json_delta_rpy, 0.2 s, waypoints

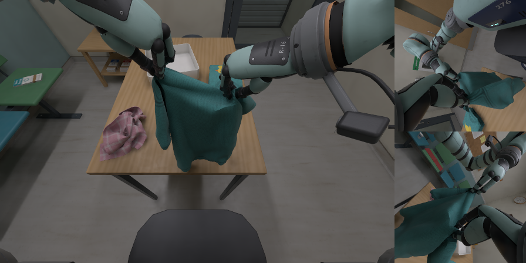R 353 -65 1133, 34 1 -94, 33 94 12, 0, tips 13 34 104, 18 45 105, 2 42 105. L 353 64 1184, 43 0 -90, 16 98 7, 0, tips 15 -37 105, 19 -48 107, 4 -37 102. Base. Head 0 48. Camera 156 0 1318, 54 0 -84, 0 -100 0

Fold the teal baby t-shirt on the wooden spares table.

{"right": {"position": {"x": 4.9, "y": -0.5, "z": -11.9}, "rotation": {"roll": 1.0, "pitch": 0.8, "yaw": -5.2}, "thumb": {"thumb_x": 4.8, "thumb_y": 31.1, "thumb_z": -18.9}, "index": {"index_x": -1.8, "index_y": -22.1, "index_z": -12.2}, "middle": {"middle_x": 2.7, "middle_y": -12.6, "middle_z": -7.5}}, "left": {"position": {"x": 5.6, "y": -0.2, "z": -10.8}, "rotation": {"roll": 0.2, "pitch": 0.1, "yaw": 0.2}, "thumb": {"thumb_x": 2.2, "thumb_y": -37.0, "thumb_z": -22.5}, "index": {"index_x": -4.6, "index_y": 30.1, "index_z": -15.9}, "middle": {"middle_x": 0.2, "middle_y": 6.5, "middle_z": -3.8}}}
